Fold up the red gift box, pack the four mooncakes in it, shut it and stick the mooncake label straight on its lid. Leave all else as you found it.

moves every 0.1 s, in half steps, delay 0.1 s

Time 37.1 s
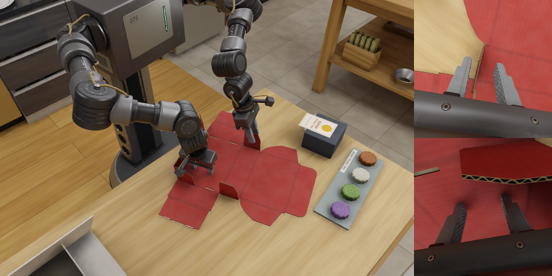C547 R483736432511597523409500541051e420644412 L528723456528595487460499408033e520634520

hold
L502502498500500500497
hold
L502504498500500500497
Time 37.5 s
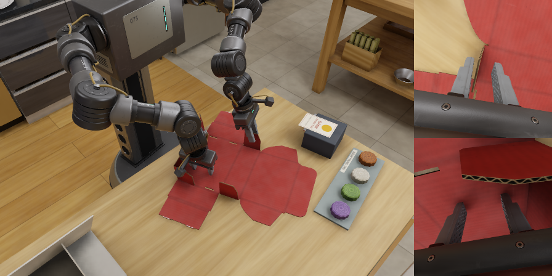C547 R483736432511597524409500541051e420644412 L528723456528595487460500408027e520634519

L502504498
L502504498500500500497
hold
L502502498500500500497
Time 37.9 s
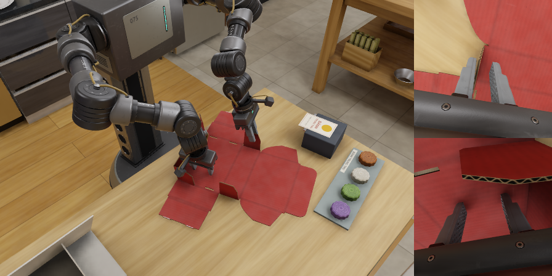C547 R483736432511597524409500541051e420644412 L528724456528595487460500408021e520634519

hold
L502502498502500500497
hold
L504504498500500500497
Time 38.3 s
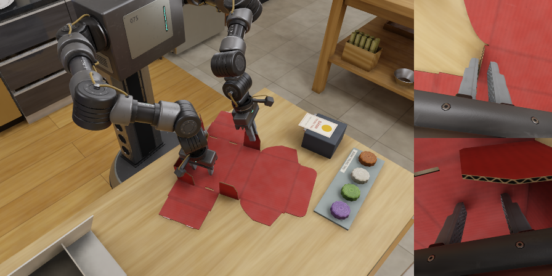C547 R483736432511597524409500541051e420644412 L528723456529595488460500408015e520634519

hold
L502504498500500502497
L502502496
L502502496500500500497
